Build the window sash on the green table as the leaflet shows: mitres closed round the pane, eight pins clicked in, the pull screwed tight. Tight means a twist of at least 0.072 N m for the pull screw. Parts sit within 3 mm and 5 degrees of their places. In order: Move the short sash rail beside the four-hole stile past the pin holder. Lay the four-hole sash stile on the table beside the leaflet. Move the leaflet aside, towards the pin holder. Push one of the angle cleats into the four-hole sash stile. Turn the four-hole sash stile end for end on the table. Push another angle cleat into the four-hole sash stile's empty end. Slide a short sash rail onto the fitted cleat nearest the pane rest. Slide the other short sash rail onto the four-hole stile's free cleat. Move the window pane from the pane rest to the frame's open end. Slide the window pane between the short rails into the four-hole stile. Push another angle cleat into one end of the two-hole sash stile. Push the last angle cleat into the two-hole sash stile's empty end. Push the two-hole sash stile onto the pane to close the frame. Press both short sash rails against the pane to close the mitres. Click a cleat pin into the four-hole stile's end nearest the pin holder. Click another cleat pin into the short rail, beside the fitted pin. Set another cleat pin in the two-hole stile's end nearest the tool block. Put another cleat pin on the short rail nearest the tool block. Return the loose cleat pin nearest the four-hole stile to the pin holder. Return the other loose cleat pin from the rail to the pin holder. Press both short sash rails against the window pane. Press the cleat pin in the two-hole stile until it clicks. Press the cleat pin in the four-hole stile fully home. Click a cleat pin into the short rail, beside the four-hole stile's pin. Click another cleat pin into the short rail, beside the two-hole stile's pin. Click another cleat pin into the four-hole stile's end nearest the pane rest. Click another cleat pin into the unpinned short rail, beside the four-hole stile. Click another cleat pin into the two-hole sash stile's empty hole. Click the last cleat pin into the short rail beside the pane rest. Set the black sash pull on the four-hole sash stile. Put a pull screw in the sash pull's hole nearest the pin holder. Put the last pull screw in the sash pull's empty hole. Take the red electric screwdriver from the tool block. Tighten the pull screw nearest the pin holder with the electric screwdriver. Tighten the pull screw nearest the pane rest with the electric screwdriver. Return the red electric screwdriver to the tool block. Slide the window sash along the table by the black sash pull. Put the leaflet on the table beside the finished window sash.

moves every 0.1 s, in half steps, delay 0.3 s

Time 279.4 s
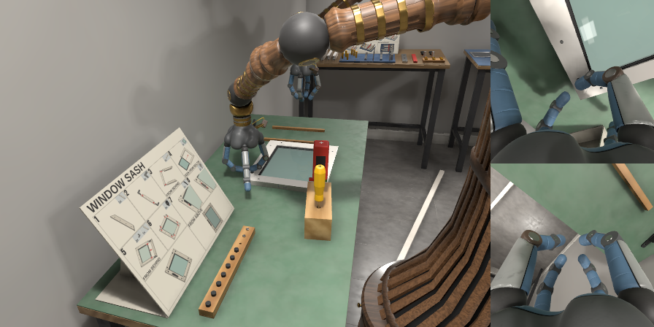C527 R565636684500600500409500541044t500468679i532500679m500531679r469500679e652507679 L495655539501600500600499504021t500520664i646500657m500480663r354500657e534533457

hold
hold
Lt500515511
L506526496
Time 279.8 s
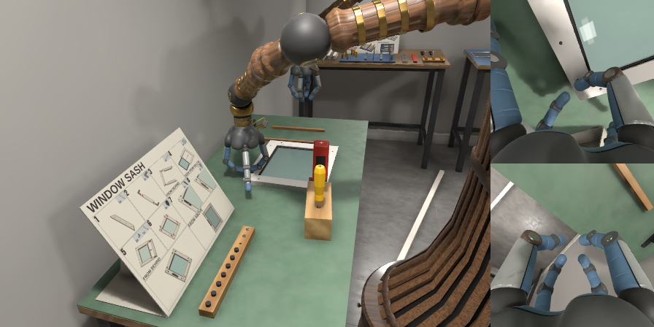C527 R566636684500600500409500541044t500468679i532500679m500531679r469500679e652507679 L495656539502600500600498504019t500519663i646500657m500480663r354500657e534533457

L512514495
L520498497
L528486498
L528478496
L516480497t500498498e498484500
Lt500489491
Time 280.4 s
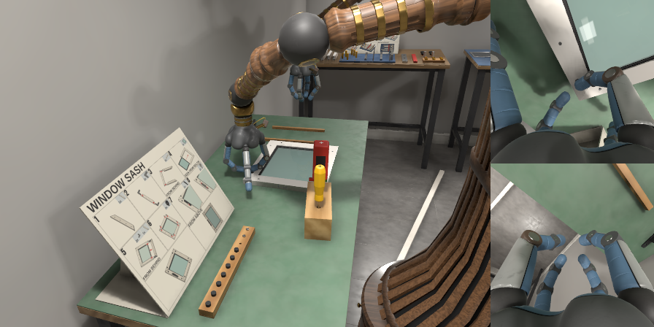C527 R565636685500600500409500541044t500468679i532500679m500531679r469500679e652507679 L496655539501600500600499504021t500521665i646500657m500480663r354500657e533532456

L502498498t500488491
hold
Lt500497498
Lt500499499
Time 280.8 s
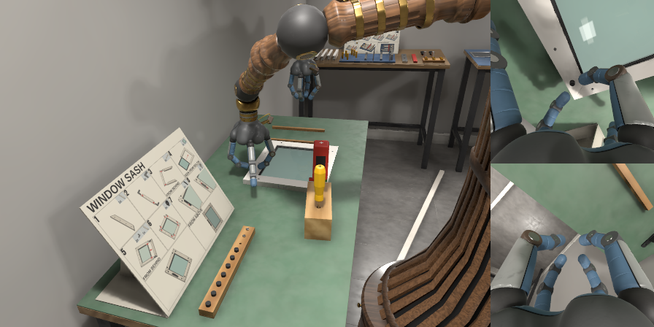C527 R565636685500600500409500541044t500468679i532500679m500531679r469500679e652506679 L500652539500600499600500504027t500527669i646500657m500480663r354500657e533529454

L496500496
L482502497502500502500
L476508498
L484514497
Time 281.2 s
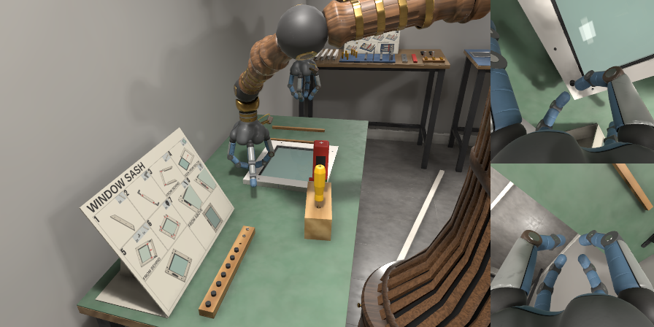C527 R565636685500600500409500541044t500468679i532500679m500531679r469500679e652506679 L499652539500600499600500504020t500520663i646500657m500480663r354500657e533529454

L494516496
L500514498
L504512498
L504512498
